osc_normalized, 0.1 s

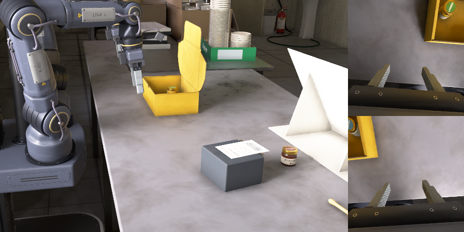R 340 -202 147, 13 0 -99, 0 -100 0, 72. L 340 209 147, 14 0 -99, 0 -100 0, 72. Base. Camera 133 -1504 532, 23 91 -35, 97 -23 2

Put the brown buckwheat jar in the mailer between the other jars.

[0.000, 0.000, 0.000, 0.000, 0.000, 0.000, -0.32, 0.000, 0.000, 0.000, 0.000, 0.000, 0.000, -0.33, 0.000, -0.134, 0.001]
